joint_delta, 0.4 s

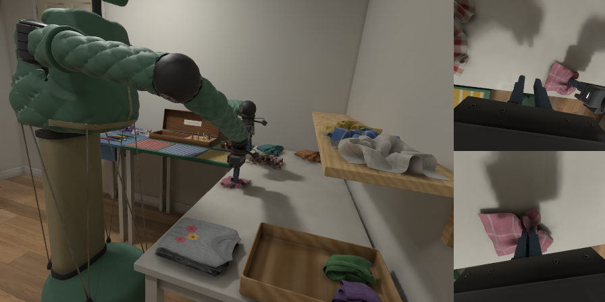R joints 84 10 -113 95 -99 66 87, 670 152 812, -1 1 -100, 0 -100 -1, 3. L joints 38 64 -48 118 -112 79 48, 673 353 915, 17 -16 -97, 2 -99 17, 20. Torso joints 751. Base. Camera 931 -850 1213, -29 92 -25, 94 32 8

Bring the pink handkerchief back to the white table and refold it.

R499507502513494492507497 L443527527533510427630506 B500500500
